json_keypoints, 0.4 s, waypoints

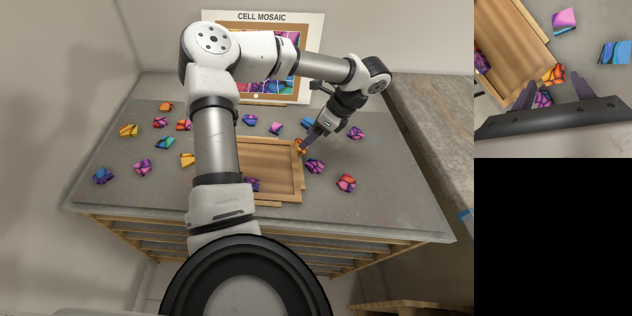R 692 -164 72, 0 36 -93, 89 -43 -17, 67. Base. Head 5 53. Camera 244 7 547, 60 5 -80, 9 -100 0
{"arm": {"points": [692.7, -208.1, 184.1, 653.4, -145.8, 79.8, 731.1, -183.0, 64.9]}, "base": [0.0, 0.0, 0.000], "head": [0.091, 0.927]}

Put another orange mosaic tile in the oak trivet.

{"arm": {"points": [688.4, -203.7, 160.5, 650.0, -140.4, 56.5, 727.8, -177.4, 41.9]}, "base": [-0.1, -0.1, 0.000], "head": [0.089, 0.925]}
